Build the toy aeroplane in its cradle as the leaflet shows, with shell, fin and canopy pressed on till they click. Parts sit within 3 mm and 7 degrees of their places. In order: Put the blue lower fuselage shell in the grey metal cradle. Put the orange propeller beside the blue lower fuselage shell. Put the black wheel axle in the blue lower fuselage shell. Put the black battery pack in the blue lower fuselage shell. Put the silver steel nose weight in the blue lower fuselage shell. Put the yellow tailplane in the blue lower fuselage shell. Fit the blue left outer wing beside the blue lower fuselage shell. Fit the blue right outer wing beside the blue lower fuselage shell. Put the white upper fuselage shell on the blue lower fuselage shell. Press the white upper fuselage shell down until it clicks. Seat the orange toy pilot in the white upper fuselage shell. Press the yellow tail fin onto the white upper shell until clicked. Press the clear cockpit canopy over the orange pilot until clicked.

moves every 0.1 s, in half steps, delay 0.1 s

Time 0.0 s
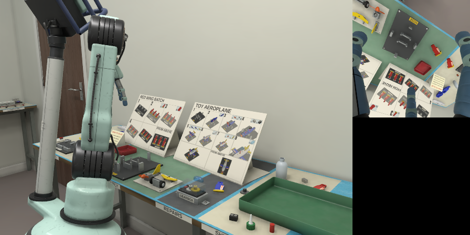C512 R433552567500600500426500568142t500418647i571541647m429541647e452490481

hold
B500501500
B500503500
B500506500
B500509500
B500512501
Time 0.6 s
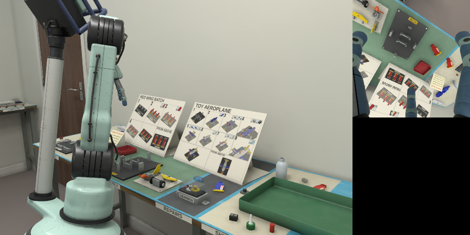C512 R432552568500600500426500568142t500418647i571541647m429541647e450490483

B500515501
B500517500
B500520500
B500522501
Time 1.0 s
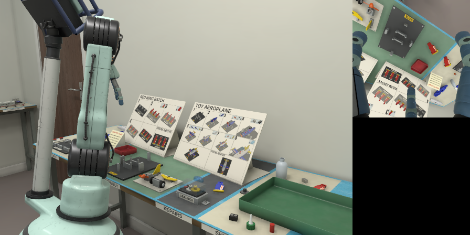C512 R427552572500600500426500567142t500418647i571541647m429541647e446490486

B499525501
B499527501
B500529501
B500531501
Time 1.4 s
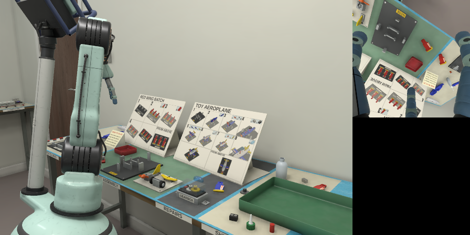C512 R419552579500600500426500567142t500418647i571541647m429541647e438490493

B500533501
B500535501
B499536501
B499537501
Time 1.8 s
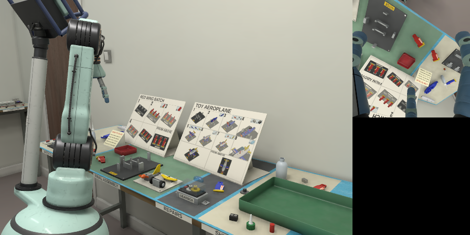C512 R408552588500600500426500567142t500418647i571541647m429541647e428490503

B500538501
B500539501
B500540501
B499540502
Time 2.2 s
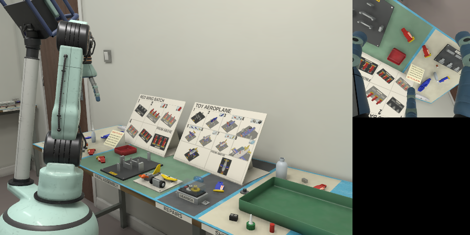C512 R396552599500600500426500567142t500418647i571541647m429541647e415490514

B499540502
B500539501
B500539501
B500539501
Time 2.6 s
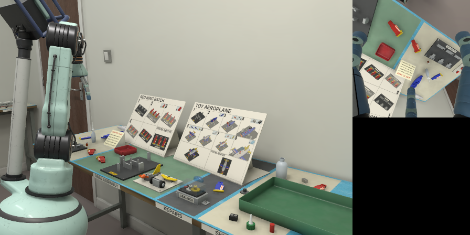C512 R381552612500600500425500566142t500418647i571541647m429541647e399490529

B499537501
B499536501
B500534501
B500534501
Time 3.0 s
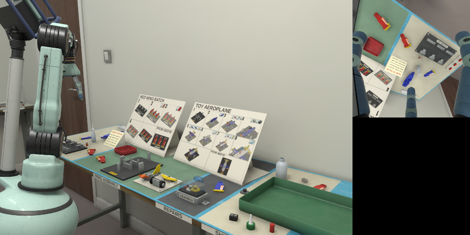C512 R370552622500600500425500566142t500418647i571541647m429541647e390490536

B500532501
B500531501
B500528501
B499526501
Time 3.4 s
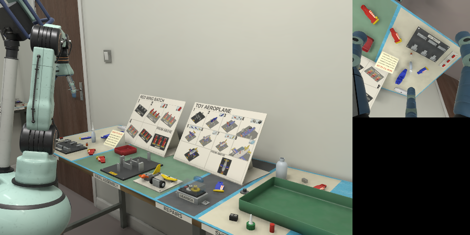C512 R359552631500600500425500566142t500418647i571541647m429541647e379490546

B499524501
B500521501
B500518501
B500516500
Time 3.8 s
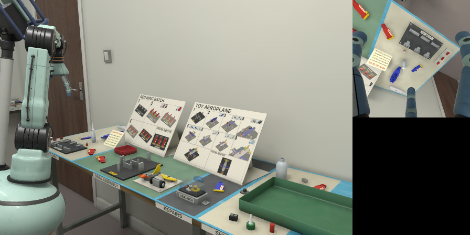C512 R350552638500600500425500566142t500418647i571541647m429541647e371490553

B500513500
B500511500
B500508500
B500505500
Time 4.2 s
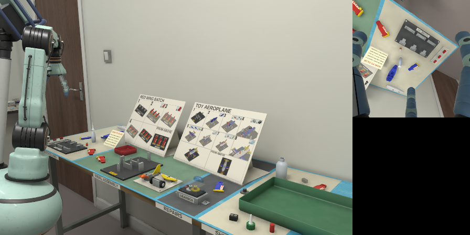C512 R346552642500600500425500566142t500418647i571541647m429541647e367490557

hold
hold
hold
hold
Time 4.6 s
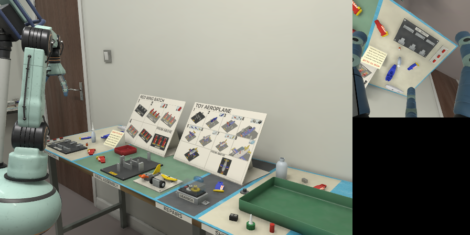C512 R345552643500600500425500566142t500418647i571541647m429541647e366490558

R502502502t500501500i499500500m501500500
R509512514t500512500i490494500m510494500
R519522531
R530534547500498500500t500510499i491495499m509495499
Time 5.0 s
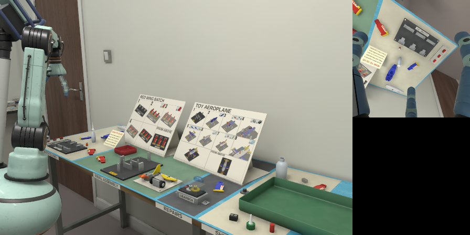C512 R346553644500600500425500566140t500422647i568539647m432539647e366490559

R539546560t500507499i491495499m509495499
R547554568500498500500t500506500i490495500m510495500
R551556574502496498500t500505500i490494500m510494500
R551558576502496498500t500506500i489494500m511494500
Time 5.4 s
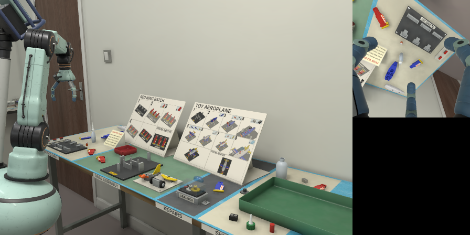C512 R354562656499600499424500565112t500435646i555532646m445532646e364492570

R551558576t500507500i490494500m510494500
R553558576502498498500t500508500i496497500m504497500
R553560576t500509500i496498500m504498500
R551560576502498500500t500509500i498499500m502499500
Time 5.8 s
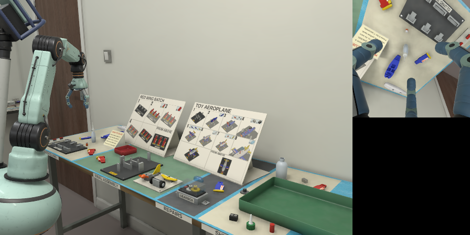C512 R365575673500600499422500563089t500443647i544525647m456525647e364498587

R551558576502496500500t500500501i494496499m506496499
R551558576t500512499i480488496m520488496
R551558576502498498500t500506499i494496499m506496499
R551558576502498498500t500502500i506503501m494503501
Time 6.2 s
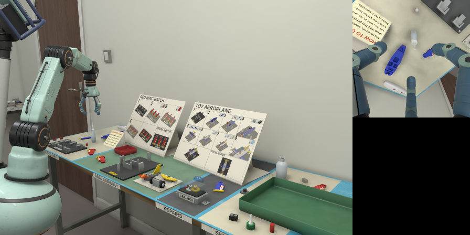C512 R377589691499600499421500561064t500454647i532518645m468518645e369512608

R551560578502496498500
R549560574i508505501m492505501
R547560570502498500500t500499500
R538562556502498500500
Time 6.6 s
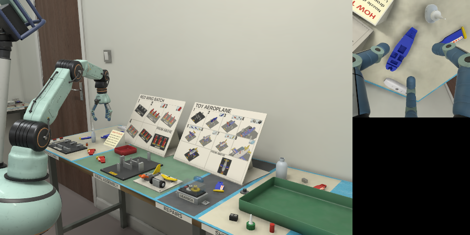C512 R387601706500600499420500560078t500453647i541523646m459523647e373525621

R524564539
R511556520
R504542508
R500520502
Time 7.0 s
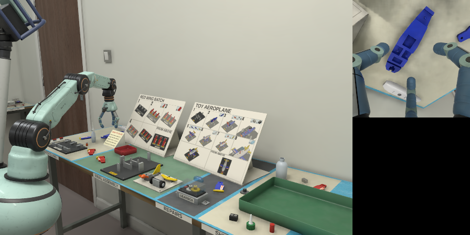C512 R393614715499600499419500559080t500452647i542524646m458524646e376540630

R500506500
hold
hold
R502514500
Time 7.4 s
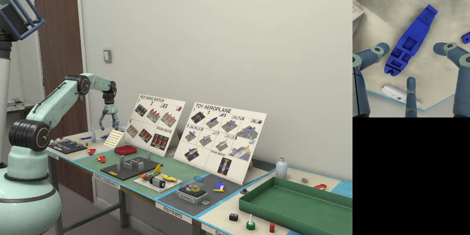C512 R393617715500600500419500559080t500452647i542524646m458524646e376541630

R506526502500498498500
R506526502
R504518500t500504500i496498500m504498500
R502514500i495497500m505497500
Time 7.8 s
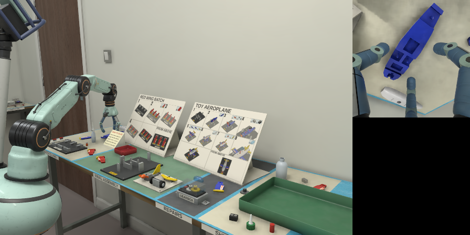C512 R393621715501600500419500558080t500452647i542524646m458524646e376542631

R500512500i497498500m503498500
R500518500t500504500i496498500m504498500
R500522500t500501500i500500501m500501500
R500516500i501500500m499500500
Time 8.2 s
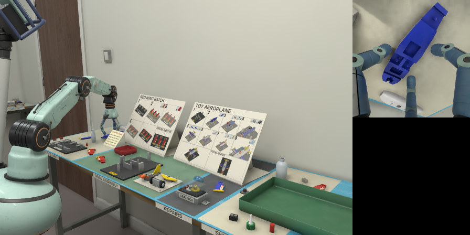C512 R394624715501600500419500558071t500457647i538522646m462522646e376543631

Rt500499500i501501500
Rt500499500m499500500
Rt500505500i495498500m504498500
hold
